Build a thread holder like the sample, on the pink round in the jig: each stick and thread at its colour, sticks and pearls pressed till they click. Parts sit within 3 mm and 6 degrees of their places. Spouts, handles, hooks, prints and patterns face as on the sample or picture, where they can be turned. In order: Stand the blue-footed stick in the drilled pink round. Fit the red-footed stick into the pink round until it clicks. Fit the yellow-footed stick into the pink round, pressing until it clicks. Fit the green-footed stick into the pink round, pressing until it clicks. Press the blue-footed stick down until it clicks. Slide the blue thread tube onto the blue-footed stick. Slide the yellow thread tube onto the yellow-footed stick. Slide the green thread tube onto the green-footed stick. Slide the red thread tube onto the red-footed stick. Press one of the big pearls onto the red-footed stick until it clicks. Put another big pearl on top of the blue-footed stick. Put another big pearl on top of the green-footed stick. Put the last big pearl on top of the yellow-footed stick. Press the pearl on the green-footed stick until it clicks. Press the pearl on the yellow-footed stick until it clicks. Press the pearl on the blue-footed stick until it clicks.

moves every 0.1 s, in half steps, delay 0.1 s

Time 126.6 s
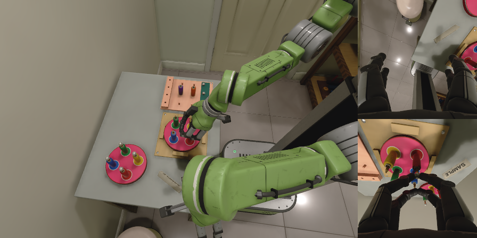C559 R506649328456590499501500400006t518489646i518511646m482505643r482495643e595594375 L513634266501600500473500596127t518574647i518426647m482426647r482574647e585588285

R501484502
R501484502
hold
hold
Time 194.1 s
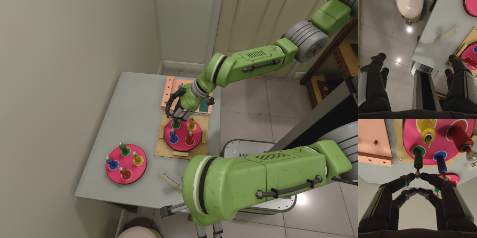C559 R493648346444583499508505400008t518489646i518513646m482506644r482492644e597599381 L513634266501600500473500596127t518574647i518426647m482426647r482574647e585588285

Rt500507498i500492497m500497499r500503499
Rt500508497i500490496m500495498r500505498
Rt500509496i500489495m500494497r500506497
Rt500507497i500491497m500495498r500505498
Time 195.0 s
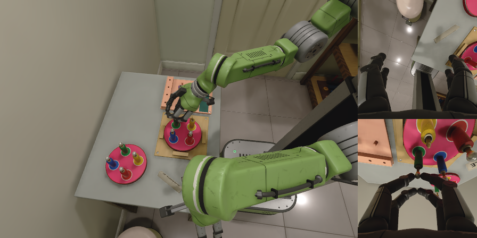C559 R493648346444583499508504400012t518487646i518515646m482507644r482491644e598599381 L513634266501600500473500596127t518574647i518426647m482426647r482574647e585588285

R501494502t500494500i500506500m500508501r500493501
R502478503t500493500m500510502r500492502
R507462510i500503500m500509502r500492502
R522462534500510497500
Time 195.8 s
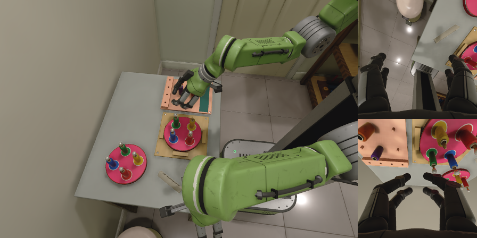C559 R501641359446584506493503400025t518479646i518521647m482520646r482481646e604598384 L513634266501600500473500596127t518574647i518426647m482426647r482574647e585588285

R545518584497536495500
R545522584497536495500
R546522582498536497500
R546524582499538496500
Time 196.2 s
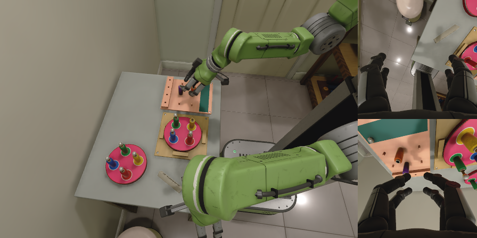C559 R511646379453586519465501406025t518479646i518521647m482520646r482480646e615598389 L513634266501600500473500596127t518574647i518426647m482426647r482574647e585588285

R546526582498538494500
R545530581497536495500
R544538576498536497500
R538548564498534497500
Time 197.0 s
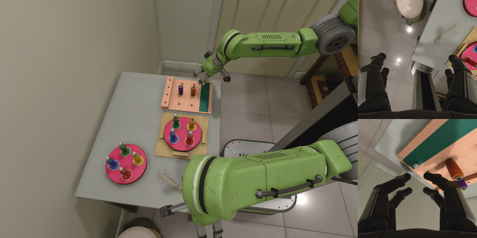C559 R526663404471590533425499434025t518479646i518521647m482520646r482480646e621599388 L513634266501600500473500596127t518574647i518426647m482426647r482574647e585588285

R501506502500506500500
hold
hold
hold
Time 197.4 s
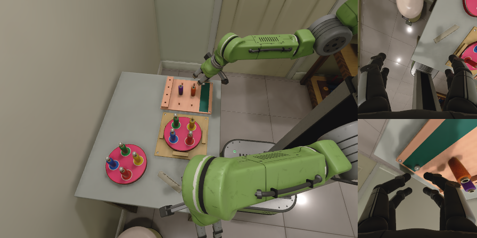C559 R526663405472590534423500437025t518479646i518521647m482520646r482480646e620599388 L513634266501600500473500596127t518574647i518426647m482426647r482574647e585588285

hold
R502512499
R503524498499500498500
R503526498
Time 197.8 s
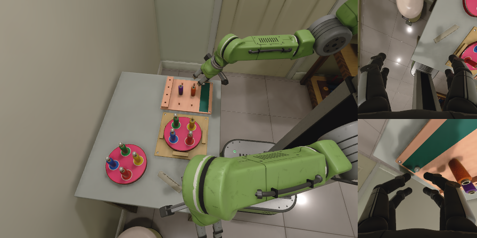C559 R526665404472590533423500436025t518479646i518521647m482520646r482480646e620599388 L513634266501600500473500596127t518574647i518426647m482426647r482574647e585588285

R503522498
hold
R503504500
hold
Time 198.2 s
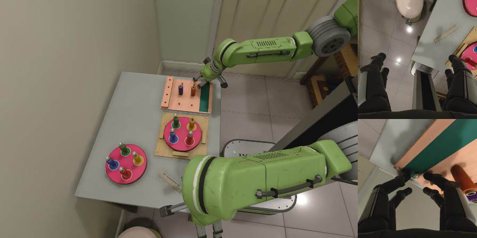C559 R526669404472590533423500436025t518479646i518521647m482520646r482480646e619600388 L513634266501600500473500596127t518574647i518426647m482426647r482574647e585588285

hold
R502500503t500505500i500495500m500496500r500504500
R501500504t500510500
Rt500504500i500494500m500495500r500505500
Rt500504500i500495500m500495500r500505500
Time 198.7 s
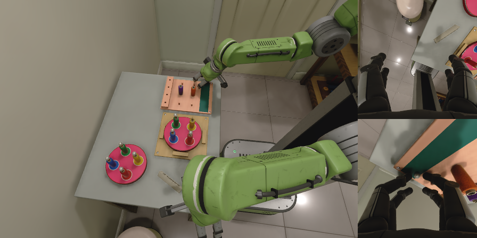C559 R526669404472590533423500436018t518484646i518518647m482518646r482482646e619600388 L513634266501600500473500596127t518574647i518426647m482426647r482574647e585588285

Rt500503500i500495500m500495500r500505500
Rt501500500i500498499m500499500r500501500
Rt500504499i500493498m500494498r500506498
Rt500508496i500487494m500489495r500511495
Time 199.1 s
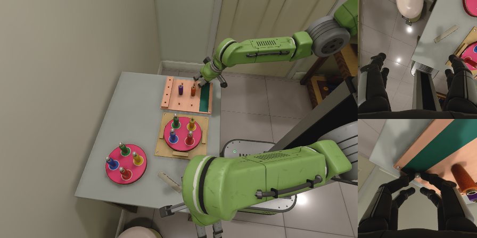C559 R526669404472590533423500436011t518487647i518514647m482513646r482487646e619600388 L513634266501600500473500596127t518574647i518426647m482426647r482574647e585588285

Rt500510496i500486495m500487495r500512495
R503496500t500505498i500492497m500497499r500503499
R500474497t500503499i500494498m500501500r500499500
R497448490
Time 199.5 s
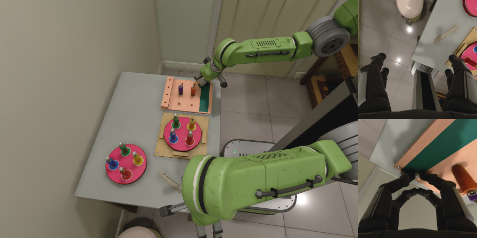C559 R526669404473590533423500436008t518489646i518512646m482506644r482493644e619600388 L513634266501600500473500596127t518574647i518426647m482426647r482574647e585588285

R492430464500496500500
R485426437500494500500t500505498m500499500r500501500
R479440415500494500500t500506497i500492497m500497499r500503499
R474456401500494500500t500507497i500490496m500495498r500505498
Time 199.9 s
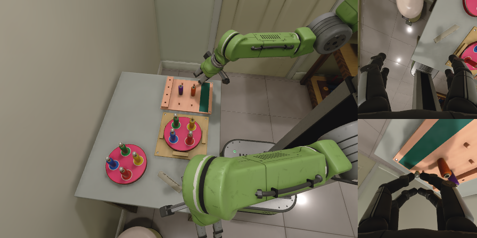C559 R524656397472590533424500435008t518488646i518512646m482508644r482492644e618597389 L513634266501600500473500596127t518574647i518426647m482426647r482574647e585588285

R471470393500494500500t500508497i500488496m500494498r500506498
R470476392499492498500t500509497i500487495m500493497r500507497
R471480393499492498500t500510496i500485494m500492496r500508496
R472480392498492501500r500508496
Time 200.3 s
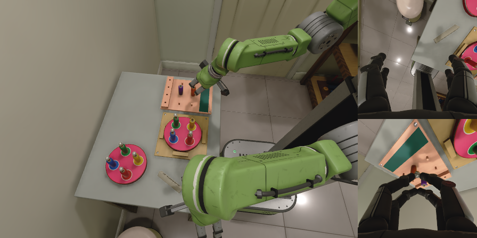C559 R517648372470590532428501431007t518489646i518512646m482506644r482494644e604595384 L512634266501600500473500596127t518574647i518426647m482426647r482574647e585588285

R473480396498492501500i500486494m500493497r500507497
R476480404497494500500t500508496i500488495m500495498r500506498
R480484423499494498500t500510496i500487495m500493498r500507498
R486488446500494500500t500508497i500488496m500495498r500506498
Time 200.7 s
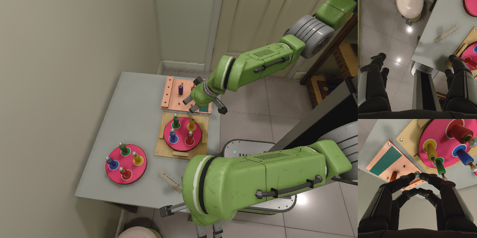C559 R511645353469590530431500428007t518489646i518512646m482506643r482494644e595593377 L513634266501600500473500596127t518574647i518426647m482426647r482574647e585588285

R496494473498496501500t500505498i501493498m500499500r500501500
hold
Rt500504499i501493498m500499500r500500499
Ri501494498m500499500r500500499
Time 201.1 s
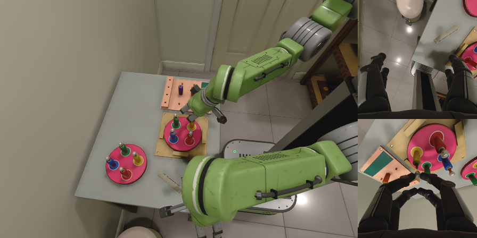C559 R509643345468590529433500426007t518489646i518513647m482507644r482493644e592591373 L512634266501600500473500596127t518574647i518426647m482426647r482574647e585588285

R501500502t500504499i501494498m500501500r500499500
R500508503497500502500
R499514506493500505500t500503498i501495498
R500514507i501495498
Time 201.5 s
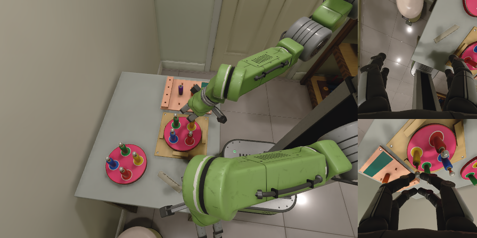C559 R509645346467590528433498426008t518489647i518513647m482508645r482492644e593592374 L513634266501600500473500596127t518574647i518426647m482426647r482574647e585588285

R503512505i501495498
R504510502t500504499i501494498m500499500r500501500
R503508500t500505498i501493497m500498499r500502499
R503506500t500506498i501493497
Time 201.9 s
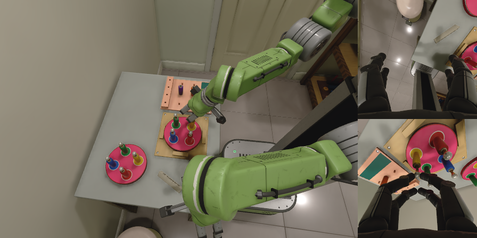C559 R509647346466590526433497426008t518488646i518513647m482508645r482492644e593593374 L513634266501600500473500596127t518574647i518426647m482426647r482574647e585588285

R503506500i501492497m500498499
Ri501493497r500502500
Ri501492497m500498500
Rt500507498i501490497m500496499r500504499
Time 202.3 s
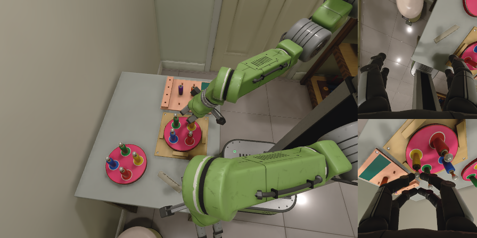C559 R509648346466590526433497426008t518489646i518513647m482507644r482493644e593593374 L513634266501600500473500596127t518574647i518426647m482426647r482574647e585588285

Rt500508497i501489496m500495498r500505498
Rt500506498i501491497m500496498r500504498
R501500502t500502499i500497499m500499500r500501500
Rt500499500i500501500m500501500r500499500
Rt500498500i500501500m500502500r500498500
Rt500498500i500502500m500503500r500497500
Rt500497500i500502500m500503500r500497500
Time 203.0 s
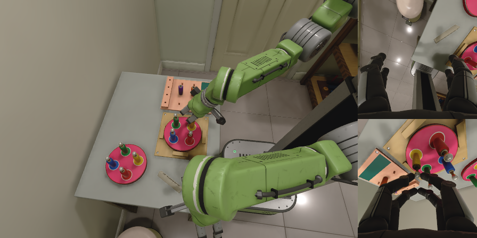C559 R509648346466590526433497426011t518487646i518514647m482508645r482492644e593593374 L513634266501600500473500596127t518574647i518426647m482426647r482574647e585588285

R501496502t500494500i500506500m500507501r500493501
R501488502m500508501r500492501
R500478503498500501500t500496500m500508501r500492501
R491476504495500496500m500505501r500495501
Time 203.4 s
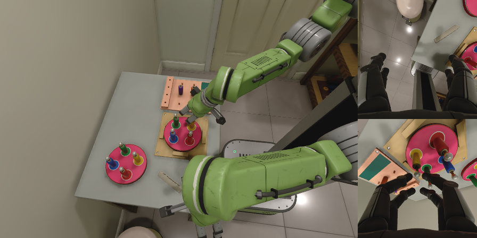C559 R509647346466590526433496426021t518482646i518519647m482515645r482485645e593593374 L513634266501600500473500596127t518574647i518426647m482426647r482574647e585588285

R476478505493500490500m500503501r500497501
R460486506487502482500r500498501
R451494508480502475500
R450500509476502470500
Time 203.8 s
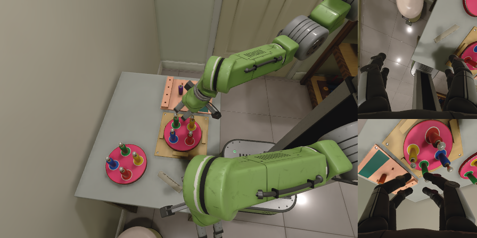C559 R503643347475595520432497426024t518480647i518520647m482519646r482481646e583588372 L513634266501600500473500596127t518574647i518426647m482426647r482574647e585588285

R455504510476500470500
R466502507476500473500
R477502506479500478500
R489500505488500486500
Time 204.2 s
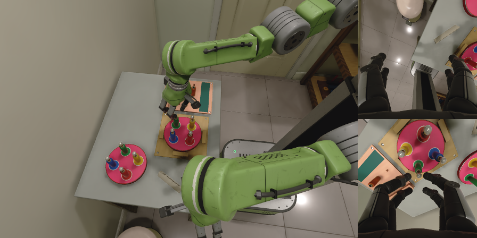C559 R494644348496600503432499427024t518480647i518520647m482519647r482481647e568581373 L512634266501600500473500596127t518574647i518426647m482426647r482574647e585588285

hold
hold
hold
hold
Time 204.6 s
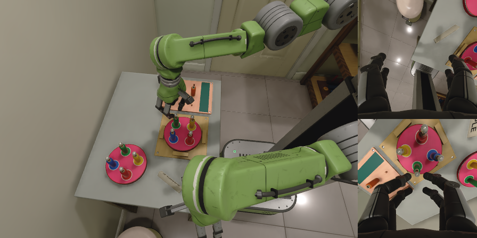C559 R493645348500600500432500427024t518480647i518520647m482519647r482481647e567581373 L513634266501600500473500596127t518574647i518426647m482426647r482574647e585588285

Rt500496501i500504501m500505501r500495501
Rt500475504i500525503m500526504r500474504
Rt500446498i500555498m500556498r500445498
Rt500437487i500567486m500571484r500431485
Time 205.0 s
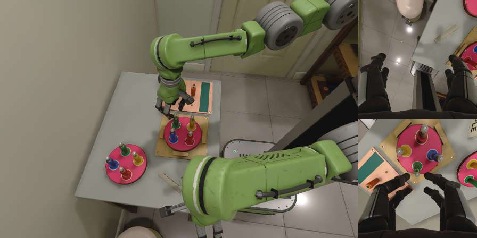C559 R493645348500600500432500427038t518473649i518527649m482526648r482473649e567581373 L513634266501600500473500596127t518574647i518426647m482426647r482574647e585588285

Rt500447479i500558478m500558478r500442478
Rt500469482
Ri500515489m500513490
hold
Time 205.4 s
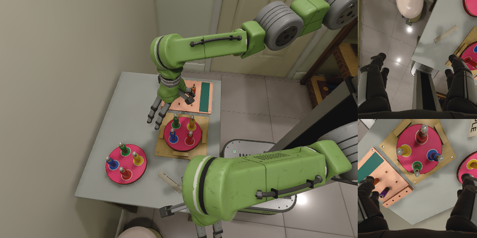C559 R493645348500600500432500427126t518406634i518600631m482600631r482400631e567581373 L513634266501600500473500596127t518574647i518426647m482426647r482574647e585588285

Rt500496494
hold
R503500500
R503520500500502500500
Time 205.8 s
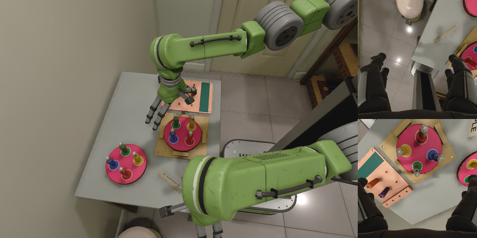C559 R493645348500600500432500427126t518401628i518602629m482601629r482398629e567581373 L513634266501600500473500596127t518574647i518426647m482426647r482574647e585588285

R503544500
R503564500
R503572500
R504576502
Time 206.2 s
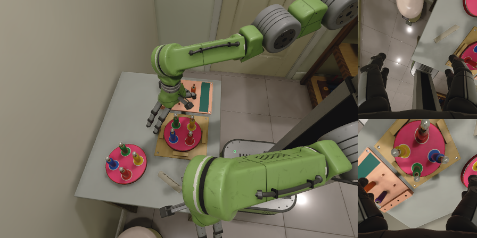C559 R494653348501600500431500428126t518401628i518602629m482601629r482398629e566583373 L513634266501600500473500596127t518574647i518426647m482426647r482574647e585588285

R504574502
R503560500
R503542500
R503528500
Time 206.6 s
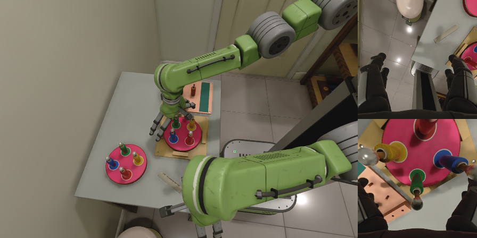C559 R494669348501600500431500428126t518401628i518602629m482601629r482398629e564588372 L512634266501600500473500596127t518574647i518426647m482426647r482574647e585588285

R504520502
R504516502
R505518504
R508522504
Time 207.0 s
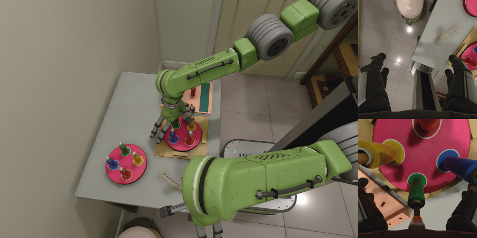C559 R494673348500600500431500428126t518401628i518602629m482601629r482398629e564589372 L513634266501600500473500596127t518574647i518426647m482426647r482574647e585588285

R509528506
R512534506
R515540507
R515542507
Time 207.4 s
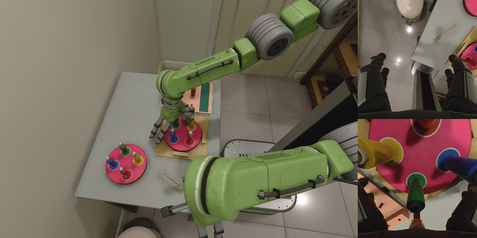C559 R493674348499600499431498428126t518401628i518602629m482601629r482398629e563589372 L513633266500600500473500596127t518574647i518426647m482426647r482574647e585588285

R516542508
hold
hold
R520536508
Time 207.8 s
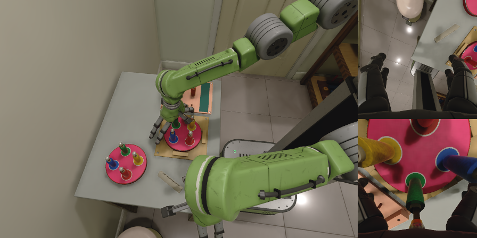C559 R493674348499600498431498428126t518401628i518602629m482601629r482398629e563588372 L513633266500600500473500596127t518574647i518426647m482426647r482574647e585588285

R521530505
R518524504
R511516505
R507508503
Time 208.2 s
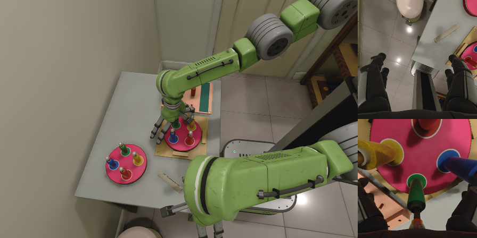C559 R494674348500600499431499428126t518401628i518602629m482601629r482398629e564589372 L513634266501600500473500596127t518574647i518426647m482426647r482574647e585588285

R504500502
R504494502
R503488500
R503478500
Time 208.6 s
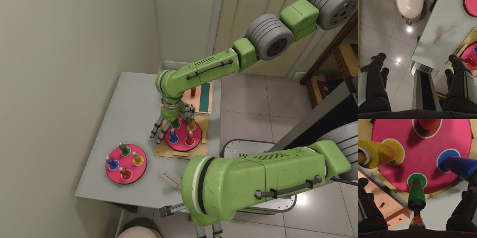C559 R494673348500600499431500428126t518401628i518602629m482601629r482398629e564588372 L512634266501600500473500596127t518574647i518426647m482426647r482574647e585588285

R501468502
R501456502501492502500
R502446499500484500500e506494501
R500438497500476500500e503490500
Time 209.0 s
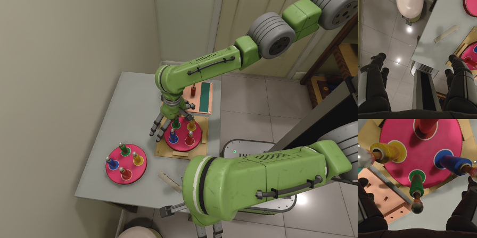C559 R494666348499600500434500425126t518401628i518602629m482601629r482398629e566587372 L513634266501600500473500596127t518574647i518426647m482426647r482574647e585588285

R499438498500470500500e499486498
R498436497500466500500e496484498
R505442497502464499500
R525456497502464499500
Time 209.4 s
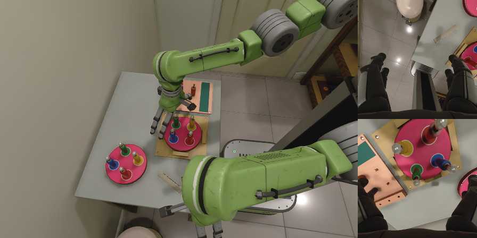C559 R493654347499600500449499414126t518401628i518602629m482601629r482398629e567585372 L513634266501600500473500596127t518574647i518426647m482426647r482574647e585587285

R544472500499462498500
R557488504499462498500
R561496503500462500500
R564500501500462500500
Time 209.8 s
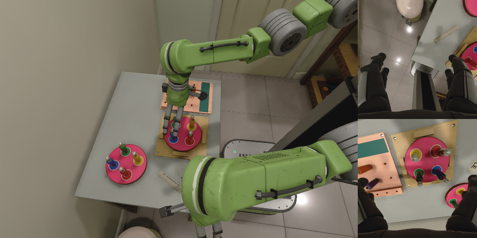C559 R502647347499600500479500402126t518401628i518602629m482601629r482398629e577588374 L513634266501600500473500596127t518574647i518426647m482426647r482574647e585587285

R560504502502460499500
R546520499500460497500
R530536498500462497500
R517548496500464500500
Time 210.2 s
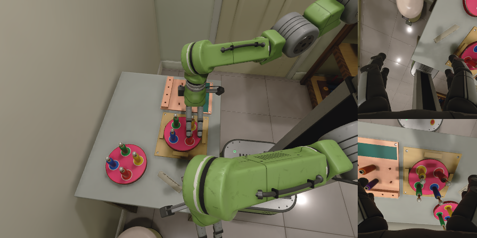C559 R512649347499600500505500400126t518401628i518602629m482601629r482398629e584590376 L513633266501600500473500596127t518574647i518426647m482426647r482574647e585587285

R507550495500464500500
R503550498500466500500
R503548498500468500500
R505548497498472501500
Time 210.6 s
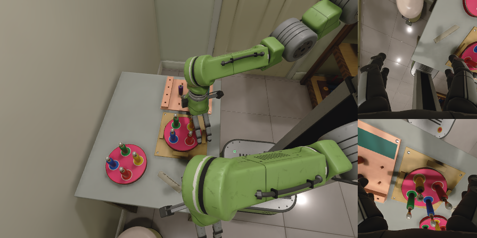C559 R514659346500600500531500405126t518401628i518602629m482601629r482398629e585595376 L512634266501600500473500596127t518574647i518426647m482426647r482574647e585587285

R503544498498476501500
R502534499500486500500
R503524500
R503518500
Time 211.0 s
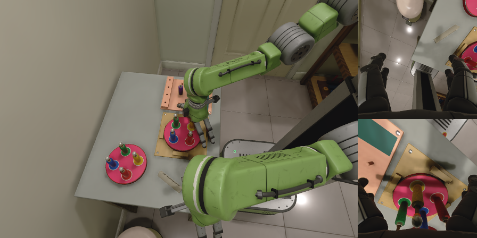C559 R515669345501600500547500412126t518401628i518602629m482601629r482398629e585597376 L513634266501600500473500596127t518574647i518426647m482426647r482574647e585587285

R503516500
R502516503
R504514502
R507514503
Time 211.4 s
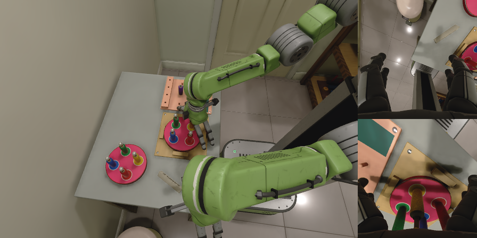C559 R515673345500600500547500412126t518401628i518602629m482601629r482398629e584598376 L513634266501600500473500596127t518574647i518426647m482426647r482574647e585587285

R510518503
R512524506500500500500
R515530507
R516534508
